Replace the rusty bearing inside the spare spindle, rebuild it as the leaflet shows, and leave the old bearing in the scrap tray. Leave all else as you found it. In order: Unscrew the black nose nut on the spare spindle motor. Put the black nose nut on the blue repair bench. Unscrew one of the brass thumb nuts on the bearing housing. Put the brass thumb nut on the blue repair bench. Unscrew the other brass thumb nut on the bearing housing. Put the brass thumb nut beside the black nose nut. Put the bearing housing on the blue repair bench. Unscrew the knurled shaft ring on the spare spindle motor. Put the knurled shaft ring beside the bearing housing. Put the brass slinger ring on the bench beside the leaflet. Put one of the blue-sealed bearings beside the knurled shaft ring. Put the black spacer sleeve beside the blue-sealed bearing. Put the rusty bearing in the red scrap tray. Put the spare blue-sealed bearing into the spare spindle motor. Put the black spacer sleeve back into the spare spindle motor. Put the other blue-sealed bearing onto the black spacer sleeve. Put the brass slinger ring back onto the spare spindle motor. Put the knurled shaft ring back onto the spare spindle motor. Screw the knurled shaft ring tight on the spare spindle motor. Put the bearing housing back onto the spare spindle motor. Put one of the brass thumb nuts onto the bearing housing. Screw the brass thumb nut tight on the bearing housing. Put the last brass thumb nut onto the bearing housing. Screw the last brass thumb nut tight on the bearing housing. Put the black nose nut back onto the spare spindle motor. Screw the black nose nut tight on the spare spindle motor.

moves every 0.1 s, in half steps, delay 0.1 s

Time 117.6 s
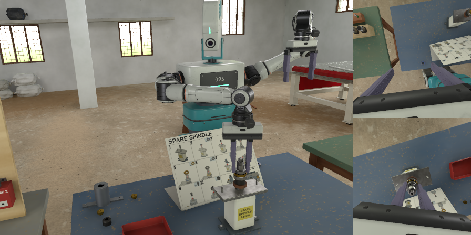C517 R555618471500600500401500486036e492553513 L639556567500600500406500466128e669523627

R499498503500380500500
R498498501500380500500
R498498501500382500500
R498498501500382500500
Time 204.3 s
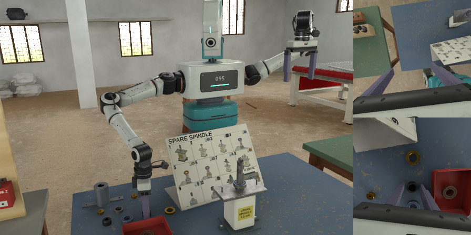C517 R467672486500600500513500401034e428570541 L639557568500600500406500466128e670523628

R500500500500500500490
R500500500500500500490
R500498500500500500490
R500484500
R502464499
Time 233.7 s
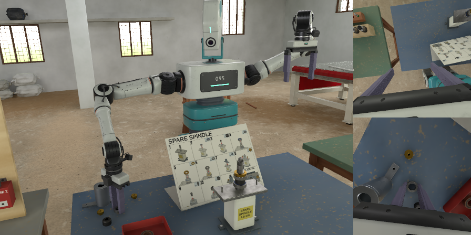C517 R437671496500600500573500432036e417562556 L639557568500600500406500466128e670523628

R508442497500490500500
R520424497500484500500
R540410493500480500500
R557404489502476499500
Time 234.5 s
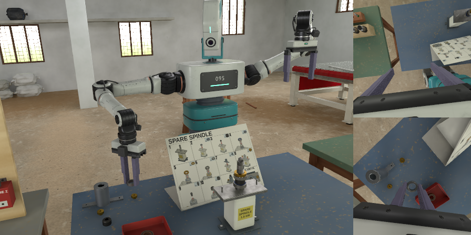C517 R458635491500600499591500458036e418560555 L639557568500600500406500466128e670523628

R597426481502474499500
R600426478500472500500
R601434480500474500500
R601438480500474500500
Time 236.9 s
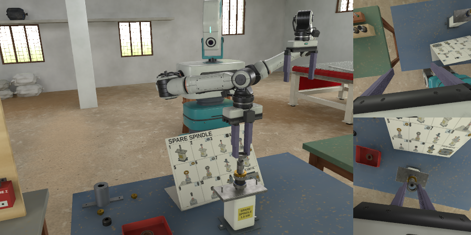C517 R555604471500600500591500541036e493549513 L639557568500600500406500466128e670523628

R500518500
R500524500
R500526500
R500530500
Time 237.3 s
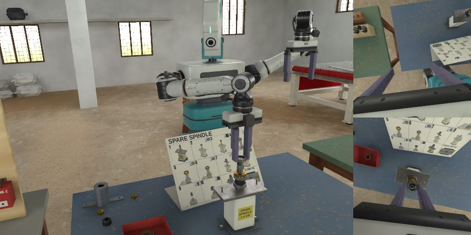C517 R555609471500600500591500541036e493551513 L639557568500600500406500466128e670523628

R500534500
R500534500
R500530500
R500524500
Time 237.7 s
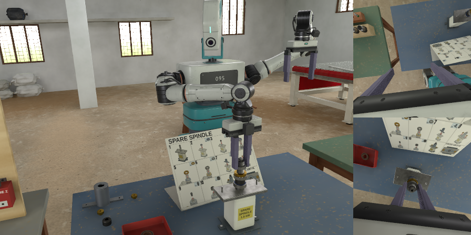C517 R555616471500600500591500541036e492555512 L639557568500600500406500466128e670523628

R500518500
hold
hold
hold
R500504500500550500500
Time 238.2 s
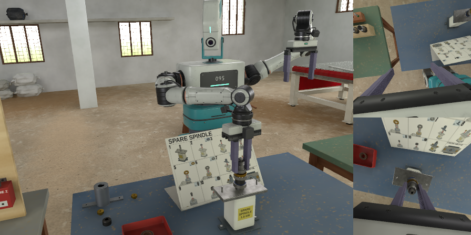C517 R555618471500600500591500541036e492556512 L639557568500600500406500466128e670523628

R500504500500600500500
R500504500500618500500
R500504500500620500500
R500504500500620500500
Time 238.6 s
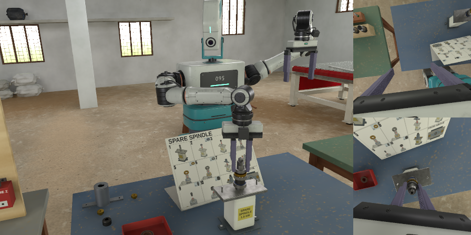C517 R555618471500600500596500473036e492556512 L639557568500600500406500466128e670523628

R500504500500620500500
R500504500499620498500
R500504500499620498500
R500504500500620500500
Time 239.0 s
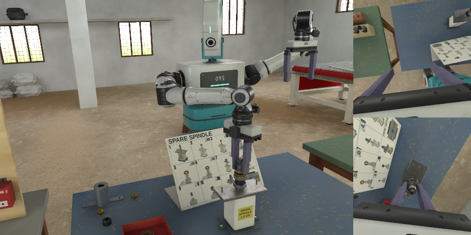C517 R555618471500600500539500408036e492556512 L639557568500600500406500466128e670523628

R500504500500620500500
R500504500500620500500
R500504500500620500500
R498504501500620500500e496494499 Le500502500
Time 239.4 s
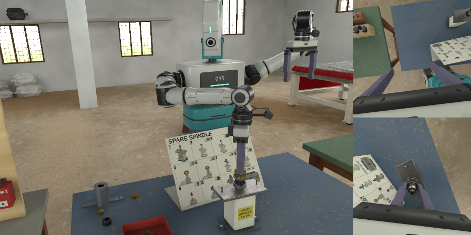C517 R555618471500600500452500412036e492556512 L639557568500600500406500466128e670523628

R498504501500620500500
R500504500500620500500
R500504500500620500500
R500504500500620500500
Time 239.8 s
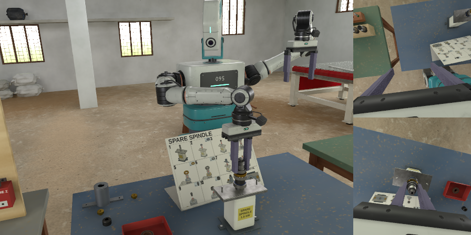C517 R555618471500600500402500483036e492556512 L639557568500600500406500466128e670523628

R500504500500620500500
R500504500500620500500
R500504500500620500500
R500504500500620500500
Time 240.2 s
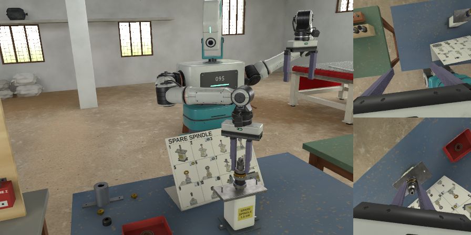C517 R555618471500600500425500566036e492556512 L639557568500600500406500466128e670523628

R500504500500612500512
R500504500500570500500
R500504500500526500500
hold
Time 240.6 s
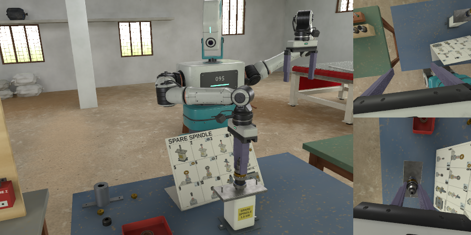C517 R555618471500600500479500598036e492556512 L639557568500600500406500466128e670523628

hold
hold
R500498500500492500500
R500498500500450500500
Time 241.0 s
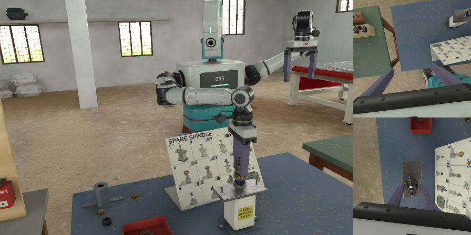C517 R555619471500600500480500598048e492556512 L639557568500600500406500466128e670523628

R500500500500406500500
R500500500500386500500
R500500500500382500500
R500500500500382500500
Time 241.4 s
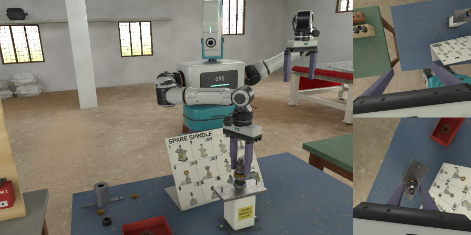C517 R555618471500600500422500562048e492556512 L639557568500600500406500466128e670523628

R500500500500382500500
R500500500500382500500
R500500500500382500500
R500498500500382500500
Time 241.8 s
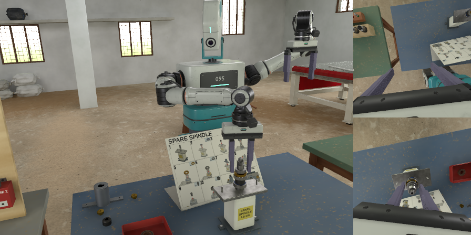C517 R555618471500600500402500478048e492556512 L639557568500600500406500466128e670523628

R500498500500382500500
R500500500500382500500
R500500500500382500500
R500500500500382500500
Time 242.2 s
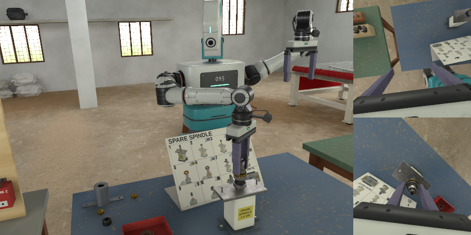C517 R555618471500600500456500410048e491556512 L639557568500600500406500466128e670523628

R500500500500382500500
R500500500500382500500
R500500500501384502500
R500500500501384502500
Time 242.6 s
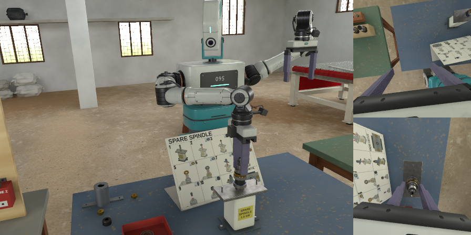C517 R555618471500600499543499410048e491556512 L639557568500600500406500466128e670523628

R500500500500382500500
R500498500500382500500
R500500500500382500500
R500500500501382502500
